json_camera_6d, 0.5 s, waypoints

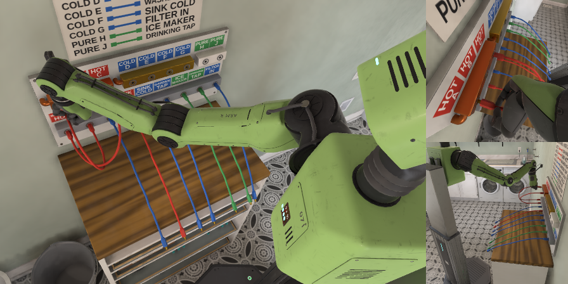R -426 -72 928, -71 38 59, 67 12 73, 0, tips 17 37 106, 19 53 108, 7 45 63, -10 43 55. Base. Camera 1904, 13 -59 -80
{"arm": {"position": [-0.426, -0.072, 0.928], "rotation": [-0.210, -0.915, 0.346, 0.668, 0.124, 0.734], "gripper": 0.000, "thumb": [0.017, 0.037, 0.106], "index": [0.019, 0.053, 0.108], "middle": [0.007, 0.045, 0.063], "ring": [-0.010, 0.043, 0.055]}, "base": [0.000, 0.000, 0.000]}

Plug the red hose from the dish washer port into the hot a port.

{"arm": {"position": [-0.429, -0.077, 0.932], "rotation": [-0.209, -0.915, 0.344, 0.668, 0.123, 0.734], "gripper": 0.000, "thumb": [0.022, 0.062, 0.088], "index": [0.025, 0.030, 0.088], "middle": [0.007, 0.045, 0.063], "ring": [-0.010, 0.043, 0.055]}, "base": [0.000, 0.000, 0.000]}
